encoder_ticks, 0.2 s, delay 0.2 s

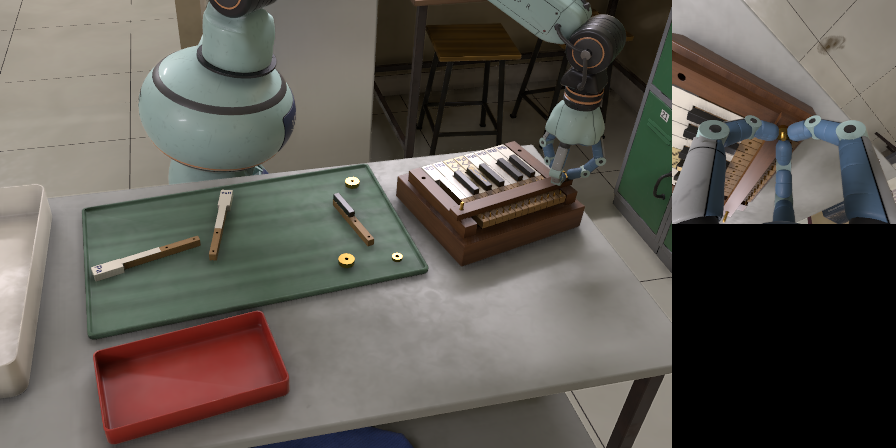R joints 30 54 51 5 67 30, 562 -337 86, 0 0 -100, 47 -88 0, 12, tips 0 -15 132, 12 6 132, -11 6 132. Torso joints 251. Base. Camera 192 -1398 818, -2 78 -63, 100 4 1
2392,2665,2625,2106,2812,2389,12,0,-15,132,12,6,132,-11,6,132,251,0,0,2048

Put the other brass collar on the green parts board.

2396,2642,2629,2106,2830,2426,0,0,-13,130,9,4,130,-8,5,130,251,0,0,2048
